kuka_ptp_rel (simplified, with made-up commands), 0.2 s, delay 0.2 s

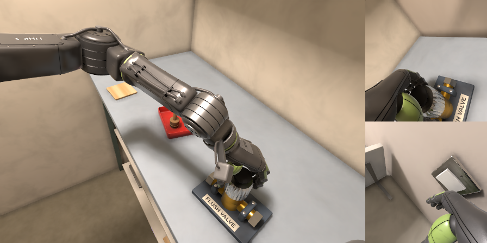R joints 29 7 -4 123 -13 -59 91, 590 -227 1211, 90 42 -7, 43 -87 25, 96, tips 15 -12 123, 21 106 124, 4 106 125, -13 107 122, -28 104 102. L joints 78 19 -90 88 51 -61 54, 553 -23 924, -1 -1 -100, -91 41 0, 68, tips 15 -5 124, 21 -88 125, 4 -88 126, -13 -88 122, -28 -90 109. Torso joints 447. Camera 290 -188 1359, 37 64 -67, 89 -46 6

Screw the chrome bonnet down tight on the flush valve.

R: PTP_REL {A1 -0.10, A2 -0.02, A3 -0.02, A4 0.00, A5 -0.06, A6 0.10, A7 0.03}
L: PTP_REL {A1 -0.97, A2 -7.47, A3 1.35, A4 -7.50, A5 -1.69, A6 -14.10, A7 17.71}
L: GRIP(67.4)
